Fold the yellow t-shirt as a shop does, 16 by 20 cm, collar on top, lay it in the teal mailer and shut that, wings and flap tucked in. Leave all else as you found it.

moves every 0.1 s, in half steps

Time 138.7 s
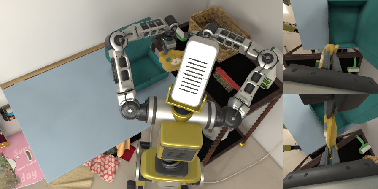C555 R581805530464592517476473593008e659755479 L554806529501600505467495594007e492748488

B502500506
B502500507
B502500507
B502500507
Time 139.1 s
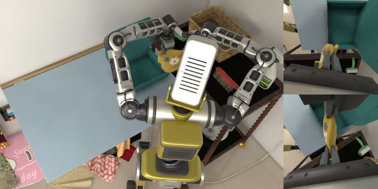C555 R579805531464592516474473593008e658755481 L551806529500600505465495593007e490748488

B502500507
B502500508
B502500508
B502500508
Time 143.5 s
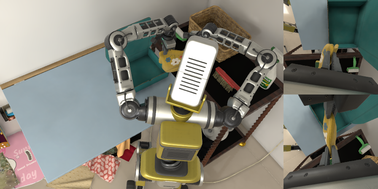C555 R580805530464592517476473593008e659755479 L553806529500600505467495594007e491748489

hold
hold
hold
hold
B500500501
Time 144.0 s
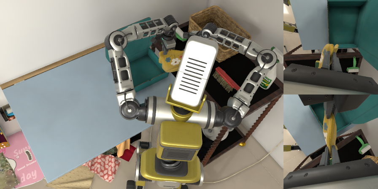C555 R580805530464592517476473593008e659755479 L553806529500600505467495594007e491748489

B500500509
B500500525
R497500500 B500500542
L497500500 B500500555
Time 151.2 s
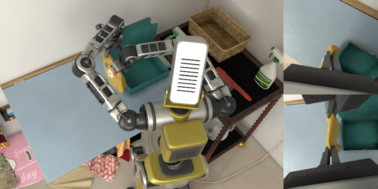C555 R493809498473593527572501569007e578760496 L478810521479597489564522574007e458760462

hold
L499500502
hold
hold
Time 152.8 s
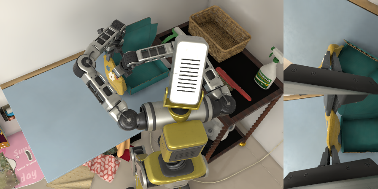C555 R495822500473593527573501569007e579765500 L480820523479597489564523574007e459764465

R519510512e517496508 L519508514
R524508515 L524506518e521496516
R530508517 L528506519501502498500
R533508520500502497500 L532506521
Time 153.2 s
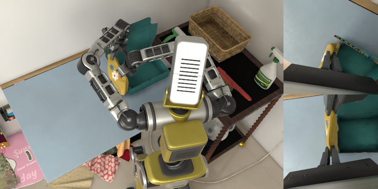C555 R499824504473592527573501569007e584764502 L485821527479597489564522574007e463764469

R530508520 L532508521501502498500
R530508520500502497500 L530506523
R530506517501502498500 L530506520501502498500
R528506516501504498500 L528506519501504498500
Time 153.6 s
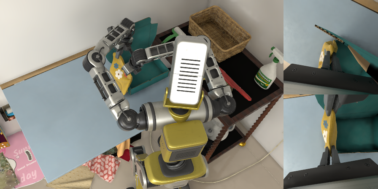C555 R507825508475593528574499568007e590764505 L492823532480597490565521573007e468765474

R524506515500504497500 L526506519501504498500
R524508515501504496500 L526506519502504497500
R525508514501504496500 L525508516502504497500
R525508514 L525508516502504497500
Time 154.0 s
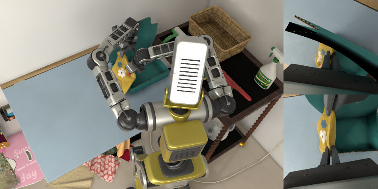C555 R511827511478593529575497566007e593764506 L498824535481598491567519571007e472767477

R524508515502502497500 L524510518
R524512515501504496500 L526512519502502497500
R524514515 L524514518501502496500
R522516514500502497500 L524516515
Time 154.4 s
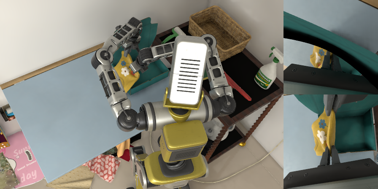C555 R517830515480593530577495564007e597765508 L504827539484598492569517570007e477769480

R522516514502502497500 L524518515502502497500
R522518514502502497500 L521520516
R520520513 L519522514502502497500
R519522512501502496500 L519526514
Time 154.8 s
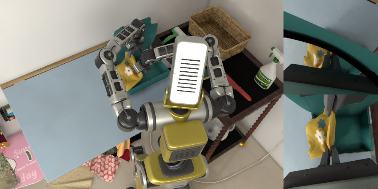C555 R521834519482593532577493563007e601766509 L509832542486599494570514570007e480772483

R517524510 L518528513501502498500
R516528509501502496500 L518528513502502497500
R517528510 L518530513502502497500
R517526510501502498500 L516530512502502497500
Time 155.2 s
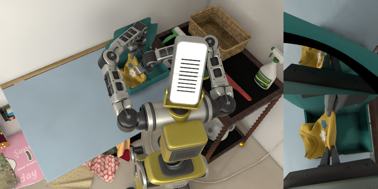C555 R525840521485593533577490563007e602768510 L512839545488599495571512569007e483776485

R519526512502502497500 L519530512
R519526512 L520528513502502497500
R519524512500502497500 L519526514
R520522513501502496500 L521526516502502497500
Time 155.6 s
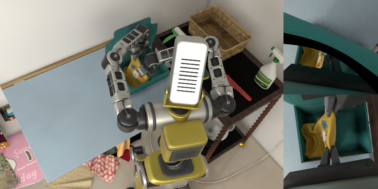C555 R529845524487593533578488562007e604771512 L517845548490599496572510568007e487780488

R520522513 L519526514
R520524513502500497500 L519524514501500498500
R519522512 L520524513502500497500
R519520512500502497500 L520522513
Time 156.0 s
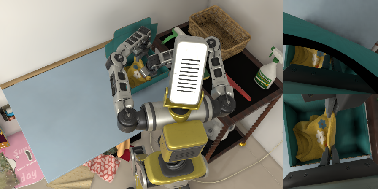C555 R534850526489593535578486561007e606773513 L521850551492600497572508568007e492784489

R519520512501502496500 L518520513502500497500
R519520512e504500501 L518522513
R517518510502500497500 L516520512502500497500
R517516510 L516518512
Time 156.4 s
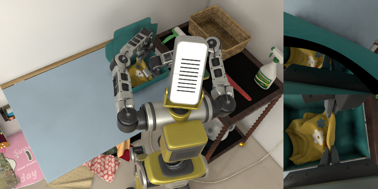C555 R537855529492593536577484561007e608774513 L525855553494600498572506569007e496788491

R517516510500500497500 L516516512502502497500
R516514509500500497500 L517516510
R516512509 L514514511501500498500
R516512509502500497500 L514512511
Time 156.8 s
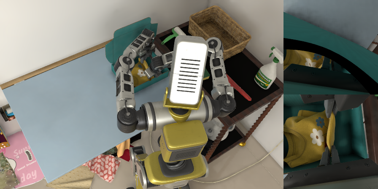C555 R541858531493593536577483561007e610775514 L528858556496600498573504568007e501792491

R514510508 L516512509501500498500
R512510507 L513510510
R511508506 L508506509501500498500
L505504504
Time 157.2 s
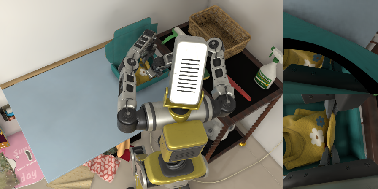C555 R543859533493593536577482561007e611776514 L531860557496600498573504568007e507794492

hold
hold
R503502502501502496500 L502500504501500498500
R505500504 L504500505502500497500
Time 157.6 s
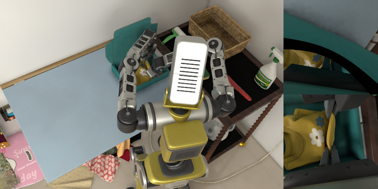C555 R543859533494593537577481561007e611776514 L531860557497600499573503568007e507794492

R505500504501500496500 L504500505502500494500
R508500503502500494500 L504500505502500494500
R508500503502500494500 L506500505502500497500
R505502504502500494510 L506500505502500497507
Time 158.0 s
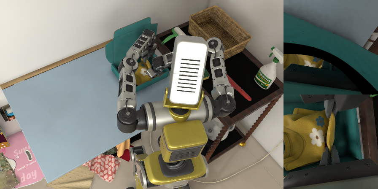C555 R545859534498593538576477561007e611776514 L533860558501600500573499568007e506794492

R505502504501500496507 L505500506502500497500
R506500505501500496508 L504500505502500497510
R508498506502500497500 L506500505501500496500
R506498505502500497507 L506498505501500496507
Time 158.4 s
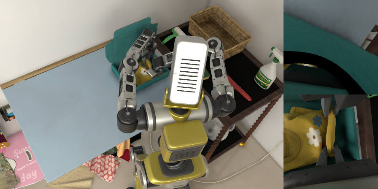C555 R546859535500592539576475560022e610775514 L533860559503600501573497569020e507795492

R505498506502500497500 L506500505502500497500
R505498506502500497508 L505498506502500497507
R506498505 L504498505501500496500
R506498505501500496507 L506500505501500496506
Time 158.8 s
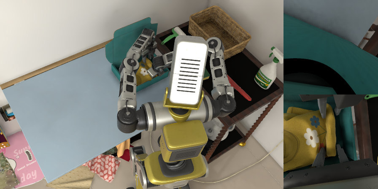C555 R548859536502592540575472560044e610775514 L535859561506600502573494568040e507795492

R506500505 L506500505
R505500504502500497500 L505500504501500498500
R505500504501500498500 L503500502
L502500501501500498500
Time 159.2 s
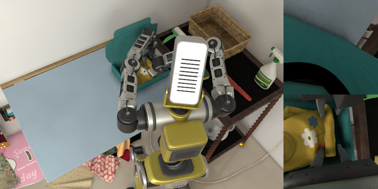C555 R549859537504591541574470560044e610775514 L536859561508600503572492568040e509796492

hold
hold
L500500500
R500498500500500500496 L500498500499500502497
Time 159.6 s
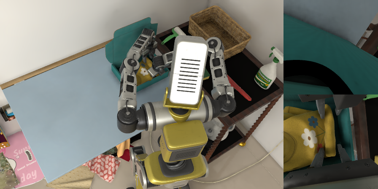C555 R549859537504591541574470560044e610775514 L536859561508600503572492569039e508796492

R502492501 L503492500498500506500
R503486502500500500496 L507488498497500508497
R503486502 L506486499497500508500
R505486504500500500494 L504488498497500508495
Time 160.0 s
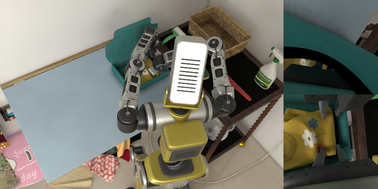C555 R549856537504591541574470560030e611773513 L537856561503600501573497569029e514795491

R506486505 L506488499
R506488505500500500494 L507488500499500502495
R506488505 L507486500
R506482502 L504482501e498490499
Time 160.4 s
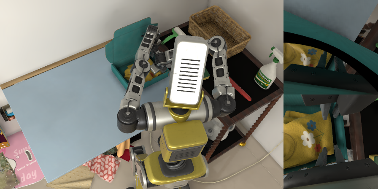C555 R551853538504591541574470560024e613772513 L538854561501600500573499569024e521796491

R504474498 L500474500e475480504
R502466494 L497466498500500500500e470474503
R506460489 L498458496e473470502
R508458486 L496454495e476464499
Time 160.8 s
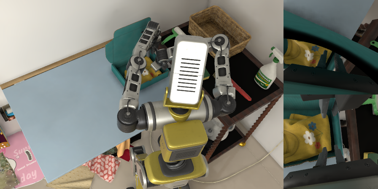C555 R552845537504591541574470560024e615767512 L538845560502600501573498568024e516790491

R508462483 L495456496e480472497
R513470480500496500500 L495462496e484480498
R518476469500482500500 L495466494e486478499
R527482458500472500500 L495470494
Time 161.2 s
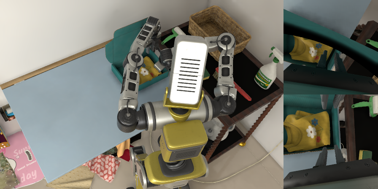C555 R555839530500591541569470566024e621763510 L537837559501600501573499568024e512784491

R534484448500470500500 L495470496
R531486448500470500497e550482483 L494472495
R525492456498470499500 L492478494
R518496469498476499500 L487482490502502501497
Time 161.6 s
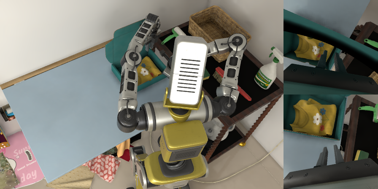C555 R561836521492591540554470579021e632760506 L535832558501600501573499568024e509781491

R509498484 L481484486503506502500
R502498494 L470484477503510502500
R501498498 L457484468502510504500
R501498498 L448486456504510505500
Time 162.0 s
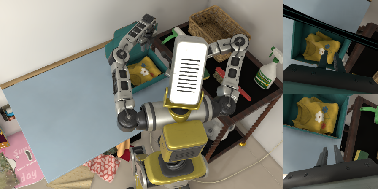C555 R563836519490591540550470581021e635760506 L527828552498600504578499563021e495775488

R502498497 L439490447504512505500e406466465
L431492441502512504500e406470455
L425492437502510504500
L436496445502508504500
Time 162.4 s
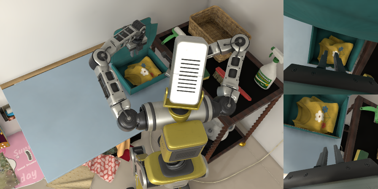C555 R563836518490591540550470581021e635759505 L512826539495600507582500557021e474768479

L469498472
hold
L502500501
hold
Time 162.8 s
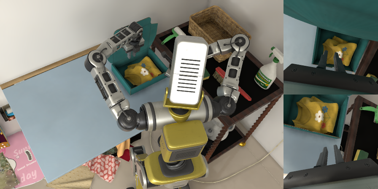C555 R563835518490591540550470581021e635759505 L510826537495600507583500556021e469768476

L494510498501500498505
L488528496504502501500
L480542493506502502505
L479544494507500500500
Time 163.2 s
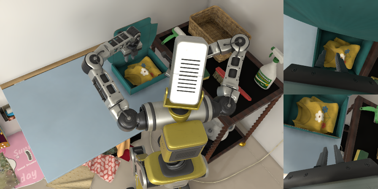C555 R563835518490591540550470581021e635759505 L507831536495599510584499555031e466770474

L481544496506500499505
L485544496506500499500
L487546498507500500505
L488546499507500500500
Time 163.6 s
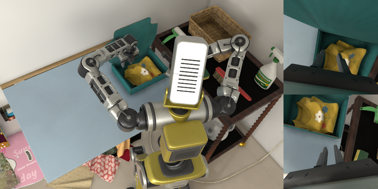C555 R563835518490591540550470581021e635759505 L503843535495599515584496555041e462774472

L492546501506500499500
L493546502e498516503
L494548501e502514507
L496548502
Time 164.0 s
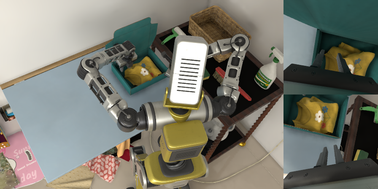C555 R563835518490591540550470581021e635759506 L502853536495598517584495555041e461778473

L496548502
L498540503
L499534502
L500526500
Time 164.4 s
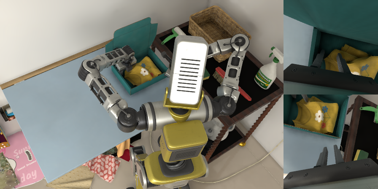C555 R563835518490591540550470581021e635759506 L502862536495598517584495555041e461783474

L500520500
L500514500
L500510500
hold
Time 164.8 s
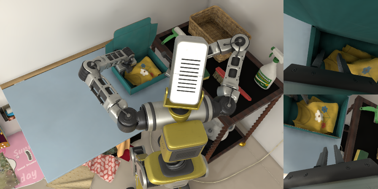C555 R563835518490591540550470581021e635759506 L502864536495598518584494555041e461784475

L500504500499500502495
L502504501
L503504502500500500495
L503504502500500500500
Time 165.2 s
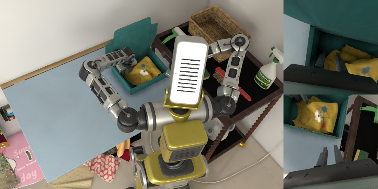C555 R563835518490591540550470581021e635759506 L502864537495598518584494555031e462785475

L505504504499500502495
L508504503
L506502502500500500493
L506502502
